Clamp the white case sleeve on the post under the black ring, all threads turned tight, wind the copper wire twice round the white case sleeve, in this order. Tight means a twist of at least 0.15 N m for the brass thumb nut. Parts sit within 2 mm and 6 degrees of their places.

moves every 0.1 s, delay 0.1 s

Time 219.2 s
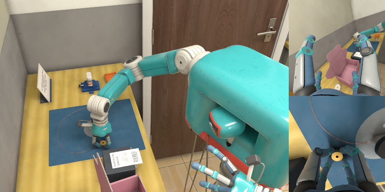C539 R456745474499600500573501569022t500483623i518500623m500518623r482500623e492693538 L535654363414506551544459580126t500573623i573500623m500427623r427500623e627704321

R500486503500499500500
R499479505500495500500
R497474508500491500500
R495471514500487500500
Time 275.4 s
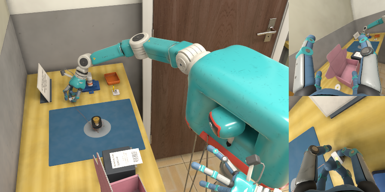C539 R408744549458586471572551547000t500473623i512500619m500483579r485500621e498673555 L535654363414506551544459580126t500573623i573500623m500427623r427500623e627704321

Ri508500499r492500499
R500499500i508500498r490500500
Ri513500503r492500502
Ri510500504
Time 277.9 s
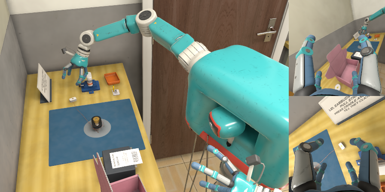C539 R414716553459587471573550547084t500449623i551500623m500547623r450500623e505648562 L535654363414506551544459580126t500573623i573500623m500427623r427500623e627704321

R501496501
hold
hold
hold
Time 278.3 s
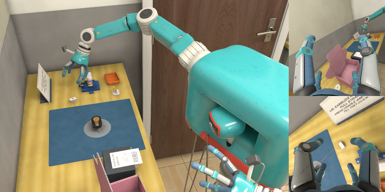C539 R415714553459587471573550547089t500449623i552500623m500551623r449500623e506647563 L535654363414506551544459580126t500573623i573500623m500427623r427500623e627704321

hold
hold
hold
hold
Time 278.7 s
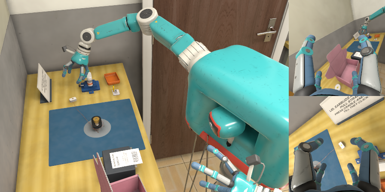C539 R415714553459587471573550547089t500449623i552500623m500552623r449500623e506647563 L535654363414506551544459580126t500573623i573500623m500427623r427500623e627704321

hold
hold
hold
hold
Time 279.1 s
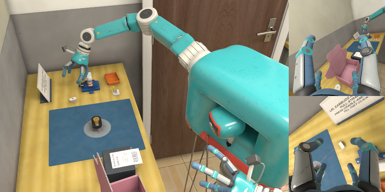C539 R415714553459587471573550547089t500449623i552500623m500552623r449500623e506647563 L535654363414506551544459580126t500573623i573500623m500427623r427500623e627704321

done
